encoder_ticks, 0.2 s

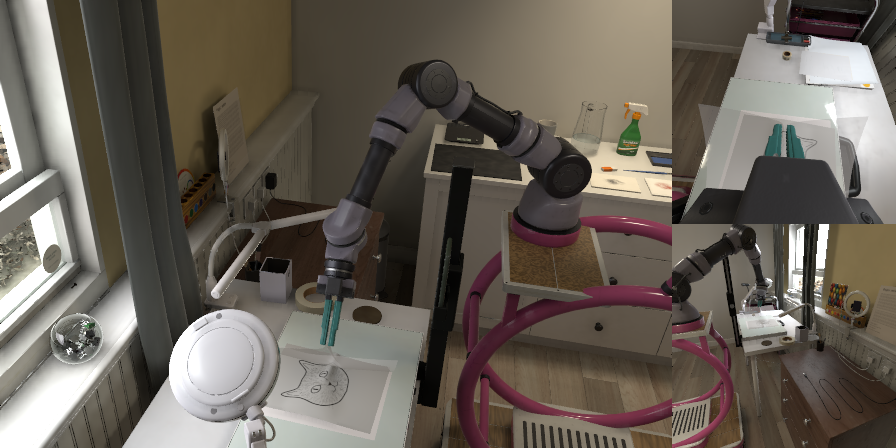R joints -19 54 26 96 -122 -19 76, 702 432 268, 0 65 -76, 100 0 0, 6. Camera 479 1451 1173, 18 -85 -50, -98 -22 3
1830,2663,2346,3143,665,1830,2913,6

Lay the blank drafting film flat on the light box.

1772,2717,2314,3082,669,1844,2925,8
